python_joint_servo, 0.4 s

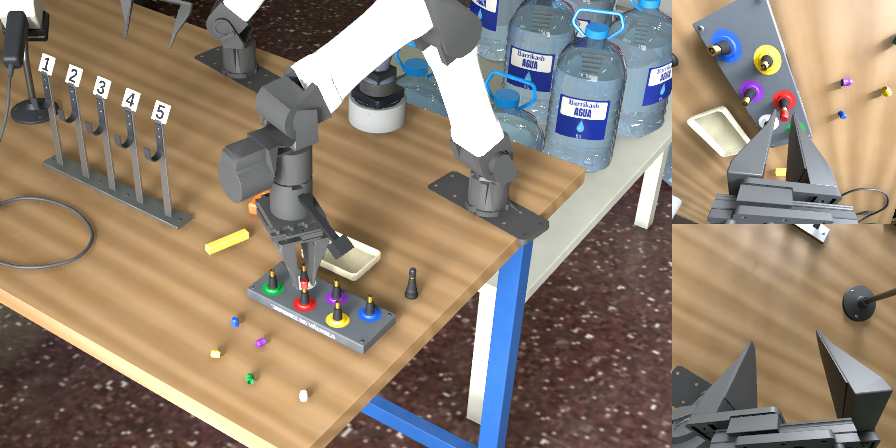R joints -51 -40 141 69 58 81, 240 -323 983, 50 21 -84, 70 -67 25, 75. L joints 8 23 91 67 89 -104, 442 289 920, -1 -1 -100, 93 -38 0, 19. Camera 1230 1158 1887, -56 -57 -60, -72 70 1
right.servo_j([-0.898, -0.691, 2.464, 1.197, 1.020, 1.417])
right.gripper.move(0.075)
left.servo_j([0.135, 0.396, 1.591, 1.161, 1.561, -1.822])
left.gripper.move(0.019)

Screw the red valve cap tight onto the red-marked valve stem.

left.servo_j([0.133, 0.375, 1.614, 1.156, 1.561, -1.865])
left.gripper.move(0.020)
